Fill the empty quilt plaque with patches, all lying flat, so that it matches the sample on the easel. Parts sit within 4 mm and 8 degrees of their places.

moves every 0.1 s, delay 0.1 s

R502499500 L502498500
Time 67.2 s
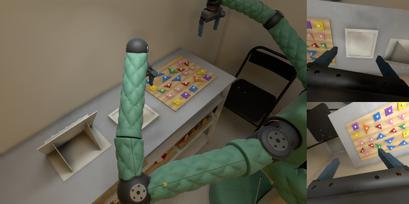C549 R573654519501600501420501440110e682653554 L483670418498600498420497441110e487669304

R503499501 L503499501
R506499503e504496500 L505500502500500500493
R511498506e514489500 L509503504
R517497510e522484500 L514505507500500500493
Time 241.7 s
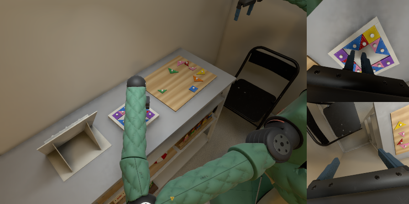C549 R634653563502600501420502440110e752639546 L480713414497600499400497505019e494673288

L524497530500507500500
L527498534500508500500e486480535
L530498538500509500500e486476541
L531497540501510500505
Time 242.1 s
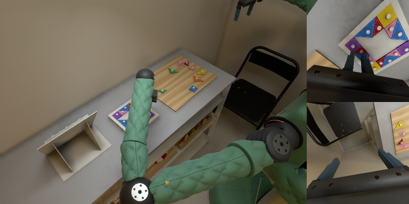C549 R634653563502600501420502440110e752640546 L490713427497600499401497515023e489667299

L533498542501510500500
L533498542500510500497
L533499541500510500500e490479552
L534499542501510500500e492479554
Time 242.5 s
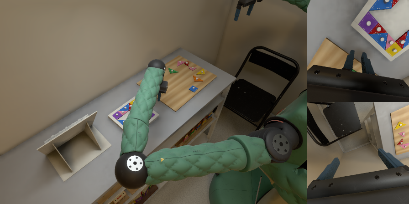C549 R634653563502600501420502440110e752640546 L505713447497600500405497531021e484657322

L533498541501509500500e494482553
L532498541500509500500e495485555
L531498541500510500500e498486556
L531499541501510500504e500487556
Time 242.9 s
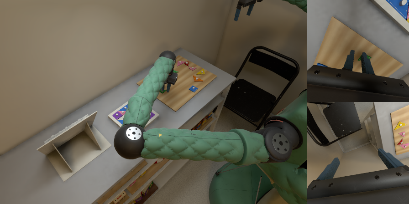C549 R634653563502600500420502440110e752640546 L518713464497600500410497544021e482649343

L532499541501510500500e502489556
L532498542501510500500e504490558
L532498542500510500497e506493557
L532498542500510500500e508494558
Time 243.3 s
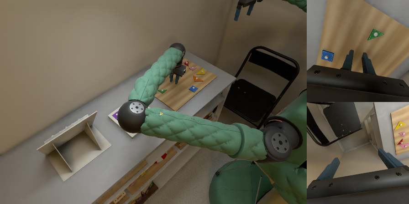C549 R634653564502600500420501440110e753640546 L529713480497600501416497554025e483645359

L533499542500510500500e510496557
L533499541501510500500e511496555
L532499539501509499500e513499553
L532498540501509499500e515499554
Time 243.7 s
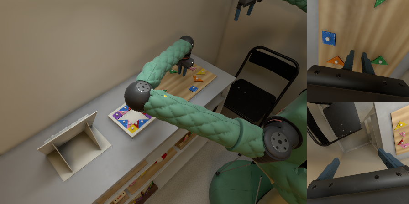C549 R634653564501600500420501440110e753640546 L543713497497600501425497566022e487642381

L529499537501509500500e516502549
L527499535501509500505e516502546
L523499529500507500500
L521498527500506500500
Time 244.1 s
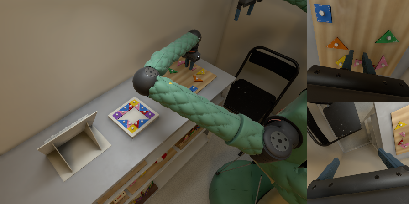C549 R634654564501600500420501440110e753640546 L554713513498600502434497575027e493641400

L517499522501505500497
L513500518501505500500
L510504513501504500500e509505520
L508508509
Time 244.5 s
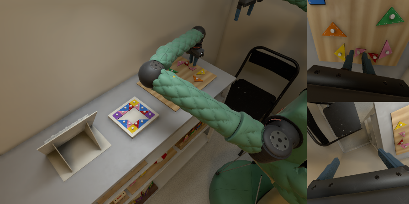C549 R634654564501600500420501440110e753639546 L561713522498600502439497580024e498642412

L505512505500501500500
L502515502500501500500
L500513500
L500510499
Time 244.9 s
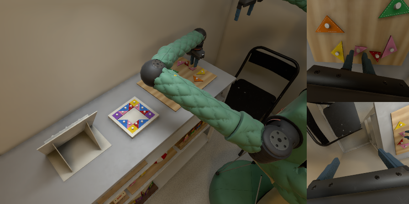C549 R634653564501600500420501440110e753639546 L563719524497600502441497581024e500643416

L500509499
L500510499
L500508499
L500505499
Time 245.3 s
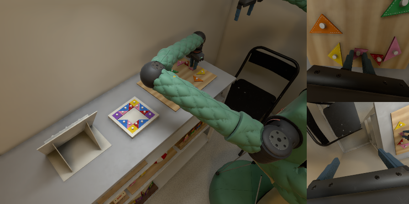C549 R634653564501600500420501440110e753639546 L563724525498600502441497581024e499646417

hold
hold
L500498498500500500496
hold
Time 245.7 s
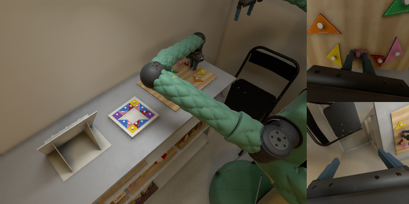C549 R634653564501600500420501440110e753639546 L563725525497600502441497581024e499647417

hold
L500499499501500500496
hold
L500498499500500500496
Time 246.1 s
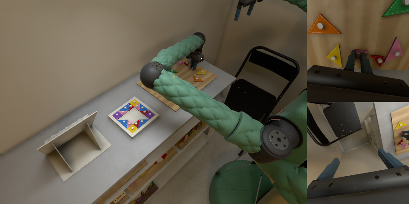C549 R634654564501600500420501440110e753639546 L563725525497600503441496581016e499647417

hold
L500498499500500500497
L500499498e502501504
hold
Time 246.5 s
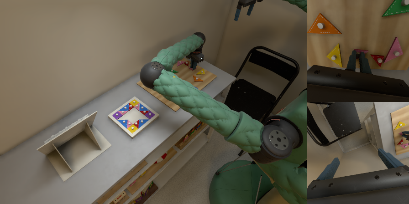C549 R634654564501600500420501440110e753639546 L563725525497600502441497581011e499647417

hold
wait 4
L499499498
hold
hold
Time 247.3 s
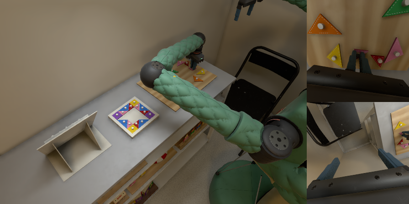C549 R634653564501600500420501440110e753639546 L563725524497600502441497581011e499646417

hold
L500493499
L500486499
L499478499
L499474498500499500500
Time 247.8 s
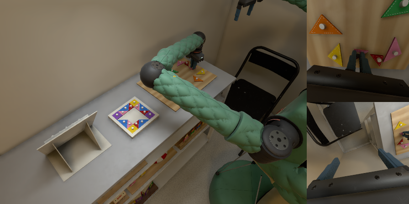C549 R634654564501600500420501440110e753639546 L563723524497600502441497581011e499645416

L498475497500498500500e502492499
L498482496500498500500e502494499
L497489494500497500500e500498499
L496496493500495500500e498502499
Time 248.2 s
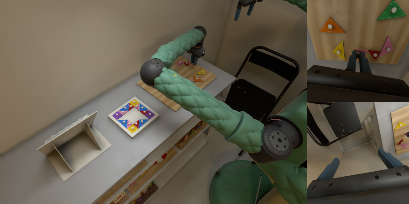C549 R634653564501600500420501440110e753639546 L562714524497600502439497579011e500641414

L495499492500494500500e497503497
L494500491500494500500e497504497
L494499490500493500500e497503495
L493498489500491500500e497502494
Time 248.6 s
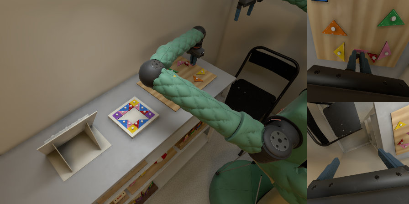C549 R634654564501600500420501440110e753639546 L560713521497600502433497575011e498640411

L492498488500490500500e496502492
L490497487500489500500e495502491
L490498485500488500500e494502490
L489500483500487500500e493502488
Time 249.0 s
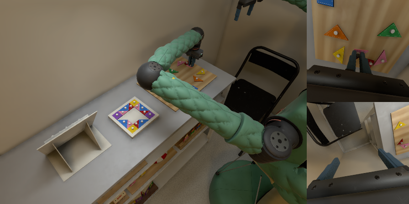C549 R634653564501600500420501440110e752640546 L557713517497600502424496565011e496639406

L488499483500486500500e494501487
L487499482500485500500e494501486
L486498481500484500500e493502483
L485497479500483500500e493501482
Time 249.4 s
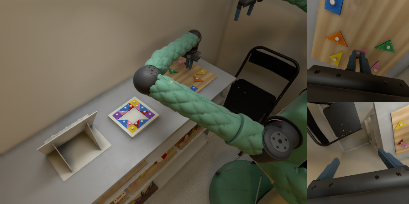C549 R634654564501600500420501440110e753640546 L552713510497600501412496548011e493639399

L485498478500483500500e493502481
L484499477500482500500e493502480
L484500477500481500500e493502480
L484499478500481500500e494502481
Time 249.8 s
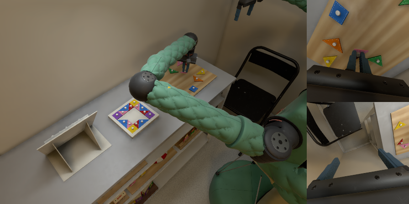C549 R634653564501600500420501440110e753640546 L546713501496600501403496525011e490638389

L484498477500481500500e494502479
L484499476500481500500e494503479
L484498477500481500500e494503479
L484499477500481500500e495503480
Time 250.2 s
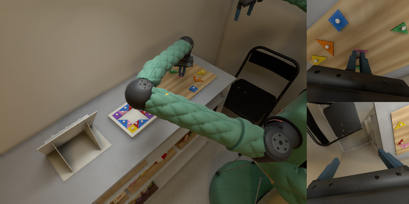C549 R634654564501600500420501440110e753640546 L539713493496600500400496498011e488638378

L484500477500481500500e496503479
L484500477500481500500
L484498477500481500500
L484498477499481500500
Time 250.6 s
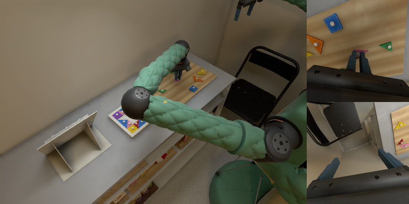C549 R634654564501600500420501440110e753640546 L533713483497600499405496470011e486638367

L483498477499481500500
L484499478500481500500e497503479
L484498478500481500500e498503479
L484498477500481500500e498504478
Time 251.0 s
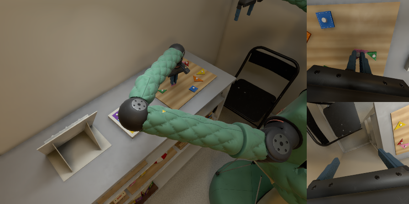C549 R634653563501600500420501440110e753640546 L526713474497600497416496446011e484639356

L485500478500481500500e499507479
L485499478500481500500e499506479
L484499477500481500500e499507479
L484498477500481500500
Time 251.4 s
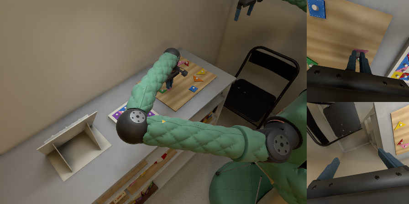C549 R634654563502600500420501440110e753640546 L519713465498600497434497425011e484641345

L485499477500482500500
L485499478500482500500
L485498477500481500500
L485498477499481500500e502506480
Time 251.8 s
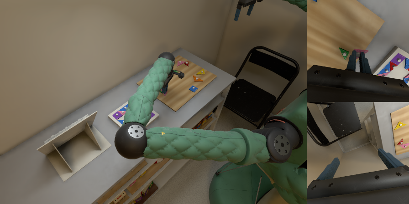C549 R634653563501600500420501440110e753639546 L512713456499600497457497410011e484645333

L484499477499481501500e502506480
L484498479500481501500e502508481
L484499478500481500500e502510480
L484498478500481500500e502510480
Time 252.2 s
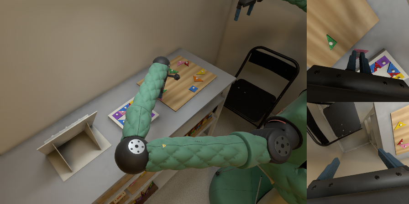C549 R634653563501600500420501440110e752640546 L505713447500600497483496401011e485649322

L484498477500481500500e503510481
L485498478500481500500
L485499478500481500500
L486498480500483501500
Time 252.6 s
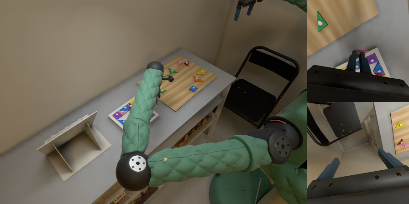C549 R634653563502600500420502440110e752640546 L499713438501600497511497401011e487654312

L487498481499484501500
L489498482499485500500
L490499484500486500500
L490499484500486500500
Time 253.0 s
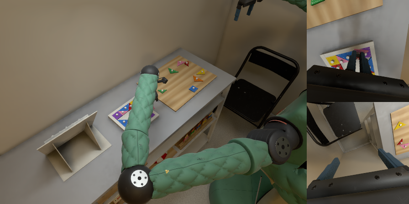C549 R634653563502600501420502440110e752640546 L493713430502600497534496406011e489659304

L491498486500488500500
L492498487500489500500
L493499488500490501500
L493499489500491501500
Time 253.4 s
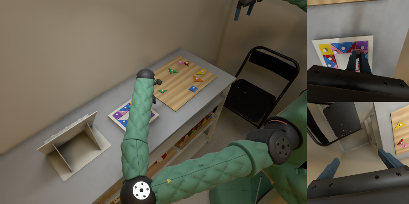C549 R634653563502600501420502440110e752640546 L489713424503600497550496413011e490663298

L495498491500492500500e501500497
L496498492500493500500
L497498493500494500500
L497500494500495500500
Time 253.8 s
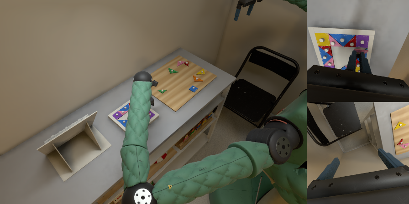C549 R634653563502600501420502440110e753639546 L486713419502600498561497421011e492666293

L498502495500496500500
L499507496
L500511498500498500500
L500513499
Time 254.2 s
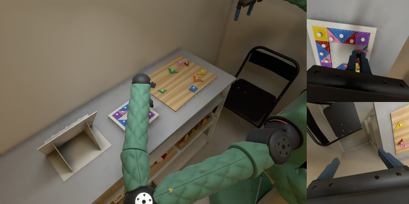C549 R634653563502600501420502440110e753639546 L485715418503600498564497424011e493668292

L501512500500500501497e497504506
L502508499
L502503499500500500500
L501499500
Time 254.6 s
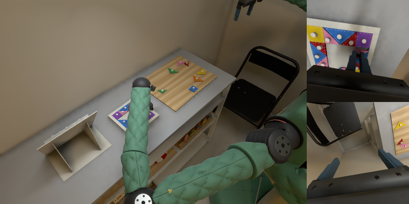C549 R634653563502600501420502440110e753639546 L484720418502600498565497424011e492670292

hold
hold
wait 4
L502498500
L503498501
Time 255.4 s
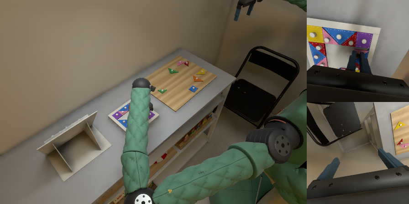C549 R634653563502600501420502440110e753639546 L484721418503600498565497424011e492670292

hold
hold
hold
L501499499
L501501499500499500500
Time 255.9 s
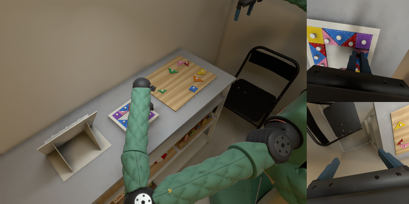C549 R634653563502600501420502440110e753639546 L485721418503600498565497424011e492670292

L501502500
L501502500
L501502500
L501502500
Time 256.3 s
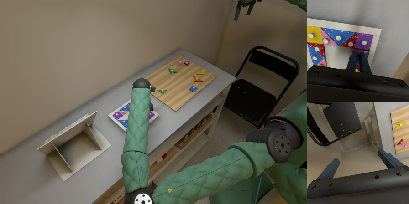C549 R634653563502600501420502440110e753639546 L485722418503600498566496425011e492670292

hold
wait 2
L502498499
L503498499
L503498499500501500500
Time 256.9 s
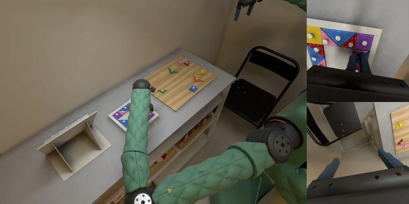C549 R634653563502600501420502440110e753639546 L485723418503600498566496425011e492670292

L503498499
hold
hold
hold
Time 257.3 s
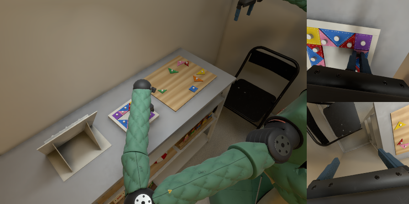C549 R634653563502600501420502440110e753639546 L485723418503600498565496424011e492671292

L501499500500500501508
hold
L501498500500500500500
hold
hold
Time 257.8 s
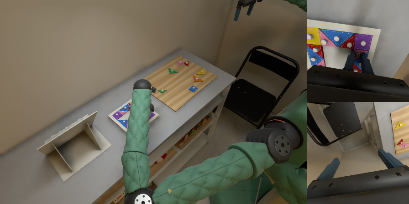C549 R634653563502600501420502440110e753639546 L485723418503600498565497424019e492671292

hold
L502494499
L502488500
L502481501
L503478503
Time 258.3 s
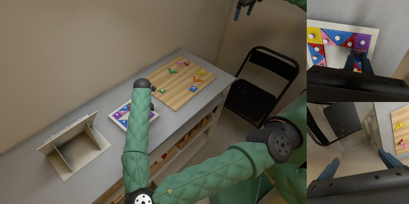C549 R634653563502600501420502440110e753639546 L485720418503600498565497424019e492670292

L505481506500501501500
L507485510
L510490515500502500500
L513495520500502500504e492481524
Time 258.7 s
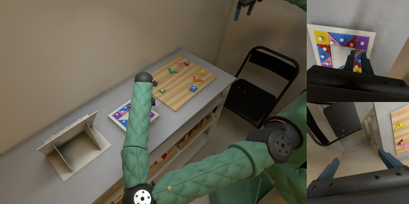C549 R634653563502600501420502440110e753639546 L487713421502600498564497424019e491668294

L516498525500502500500
L518498529500503500500
L521498534500503500497
L523499538500503500500e490475545
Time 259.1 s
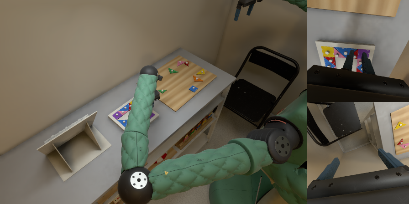C549 R634653563502600500420502440110e752640546 L493713432502600498561497421023e488660304

L526499543500504500500e490473552
L527497545500504500500e492474555
L527497546501504500500e493477556
L527498545501504500500e495480557
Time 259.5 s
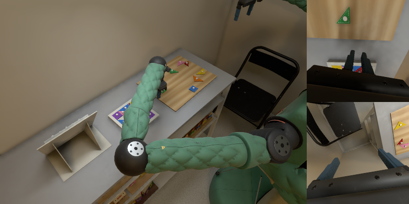C549 R634653563502600500420502440110e752640546 L503713450502600497557496418020e485650323

L528498546501505500500e497481559
L528498545501505500504e500484558
L528498545500504500500e502486559
L528498545500504500500e504488559
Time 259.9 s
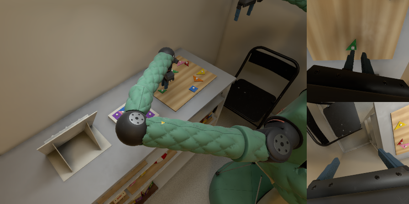C549 R634654563502600500420502440110e753639546 L515713469502600497552497414020e484642345

L527499545501504500500e506491559
L526499545501505500500e508493557
L526498545501505500500e510494557
L526499544500504500500e511496556
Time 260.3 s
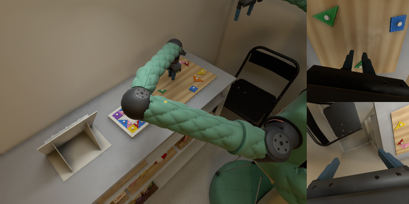C549 R634653564502600500420501440110e753640546 L526713489501600497546497411024e486637367

L526499544501504500500e513498556
L527499545501504500503e515499556
L526499545501504500500e517502555
L525499544500504500500e518503553
